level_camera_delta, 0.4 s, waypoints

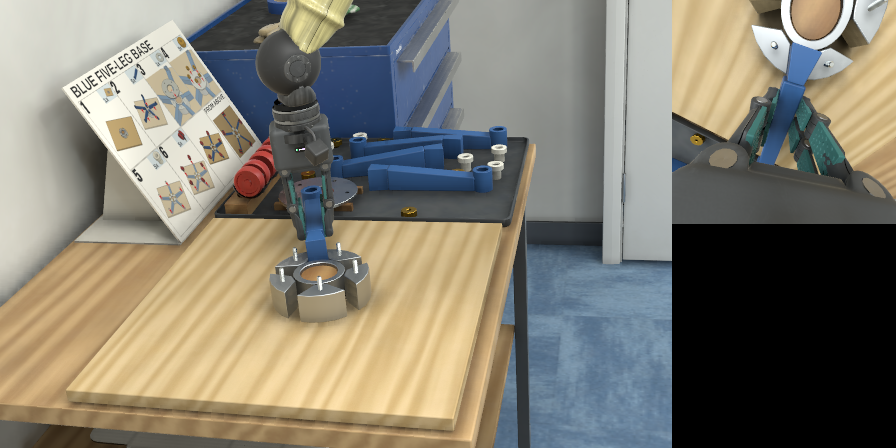R -90 570 1261, 3 100 -1, -100 3 -6, 25. Base. Camera 657, -4 42 91, 99 10 0

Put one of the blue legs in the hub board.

R500509500500500500475 B500500500
